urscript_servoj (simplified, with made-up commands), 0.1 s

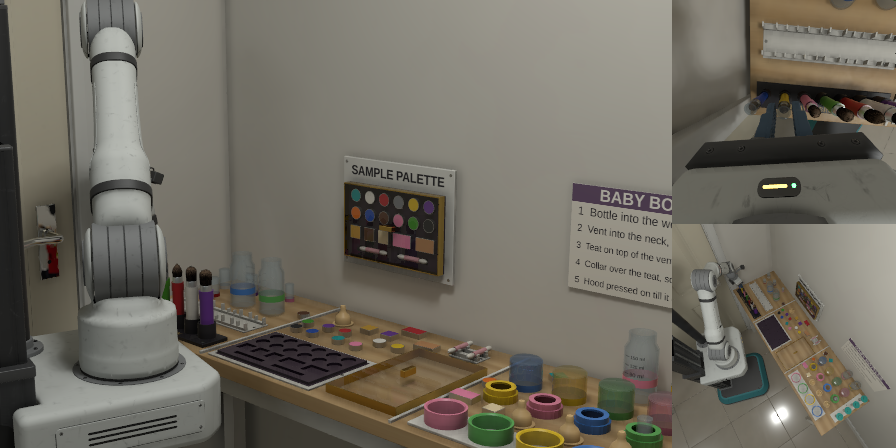R joints -74 30 106 -14 37 58, 247 519 125, 18 9 -98, 45 -90 0, 22. Torso joints 527. Base. Camera -371 -1378 613, 48 85 -21, 87 -50 0
servoj([-1.2847, 0.5302, 1.8421, -0.2515, 0.6406, 1.0151])
rq_move(203)
set_torso([0.527])
set_base([0.000, 0.000, 0.0000])

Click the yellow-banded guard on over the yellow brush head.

servoj([-1.2842, 0.5300, 1.8417, -0.2498, 0.6407, 1.0135])
rq_move(187)
